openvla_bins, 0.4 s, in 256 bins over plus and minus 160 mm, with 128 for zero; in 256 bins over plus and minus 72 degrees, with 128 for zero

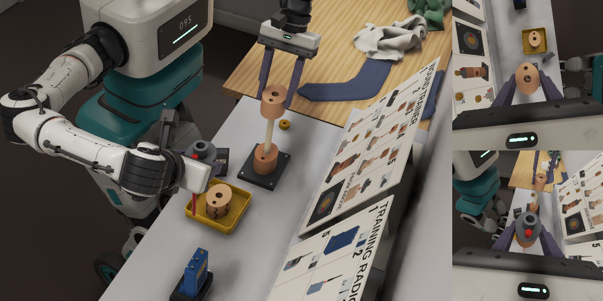R -49 22 1064, 29 -4 96, 91 33 -26, 57. L 112 -123 1281, -19 87 45, -90 -34 27, 57. Base. Camera 1071, 5 -70 -72

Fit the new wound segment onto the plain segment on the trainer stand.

128 128 128 128 128 128 94 128 136 136 128 128 128 94 128 128 128
